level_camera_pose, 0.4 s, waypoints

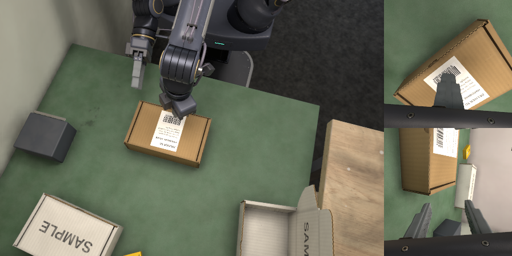R -155 713 405, -15 41 -90, 3 -91 -42, 50. L -38 720 320, -7 100 -4, 50 0 -87, 0. Base. Camera 1629, 1 93 35, 100 -1 0
R461678351485541410503409458050 L490680330493600496550500413000 B500500500

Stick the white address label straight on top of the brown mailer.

L508670331493600496550500413050
